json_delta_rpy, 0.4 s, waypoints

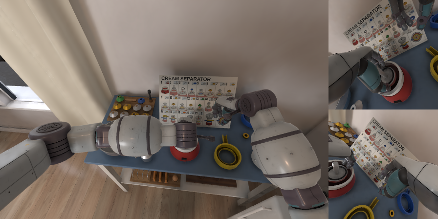R 586 -497 186, -1 0 -100, 99 16 -1, 26, tips 21 35 153, 34 82 154, 9 81 154. L 548 -322 115, 2 0 -100, -100 9 -2, 69, tips 21 -13 153, 34 -102 155, 9 -103 155. Base. Camera 147 -222 810, 65 -1 -76, -8 -99 -6

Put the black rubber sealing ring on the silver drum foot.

{"right": {"position": {"x": 0.0, "y": -0.1, "z": 0.1}, "thumb": {"thumb_x": 0.2, "thumb_y": -0.3, "thumb_z": -0.7}, "index": {"index_x": -0.2, "index_y": 0.7, "index_z": 0.0}, "middle": {"middle_x": 0.0, "middle_y": 0.7, "middle_z": 0.2}}, "left": {"position": {"x": -0.4, "y": 0.4, "z": 7.2}, "rotation": {"roll": 0.1, "pitch": -0.1, "yaw": -11.5}, "grip": 0.59, "thumb": {"thumb_x": 0.2, "thumb_y": 0.0, "thumb_z": 0.0}, "index": {"index_x": 0.0, "index_y": 0.4, "index_z": 0.0}, "middle": {"middle_x": 0.0, "middle_y": -0.2, "middle_z": 0.0}}}
